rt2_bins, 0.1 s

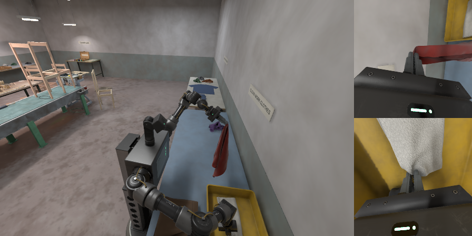R 638 -188 51, 25 2 -97, 96 8 25, 7. L 533 219 638, 85 -32 -43, -40 15 -90, 2. Base. Camera 395 -712 1180, -19 84 -50, 97 23 2

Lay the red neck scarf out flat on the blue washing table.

0 128 128 129 128 128 128 239 128 128 128 128 128 128 252 128 128 128
